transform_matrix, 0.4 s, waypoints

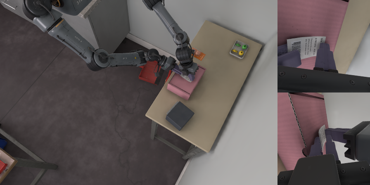R 627 79 883, 93 18 -31, 31 2 95, 13. L 693 81 880, 44 1 -90, 90 3 44, 0. Base. Camera 789 -528 2040, -24 28 -93, 82 58 -4
right matrix: -0.171 0.311 0.935 0.627 0.984 0.016 0.175 0.079 0.040 0.950 -0.308 0.883; gripper: 0.013
left matrix: -0.028 0.898 0.438 0.693 1.000 0.026 0.010 0.081 -0.003 0.438 -0.899 0.880; gripper: 0.000
base: 0.000 0.000 0.000

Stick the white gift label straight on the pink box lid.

right matrix: -0.161 0.305 0.939 0.621 0.986 0.016 0.164 0.078 0.035 0.952 -0.303 0.884; gripper: 0.014
left matrix: -0.013 0.896 0.443 0.693 1.000 0.013 0.004 0.081 -0.002 0.443 -0.896 0.878
base: 0.000 0.000 0.001
